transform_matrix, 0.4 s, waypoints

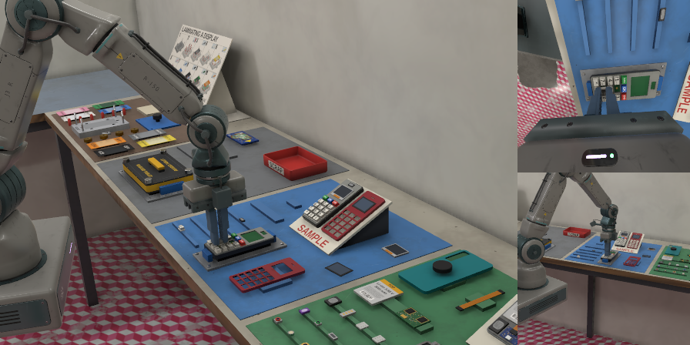R 490 -104 46, 0 0 -100, 95 30 0, 8. Base. Camera 404 -1283 631, 13 92 -36, 98 -17 -7
matrix: -0.299 0.954 0.000 0.490 0.954 0.299 0.000 -0.104 0.000 0.000 -1.000 0.046; gripper: 0.008
base: 0.000 0.000 0.000

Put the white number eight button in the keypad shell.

matrix: -0.298 0.955 0.000 0.490 0.955 0.298 0.000 -0.105 0.000 0.001 -1.000 0.045
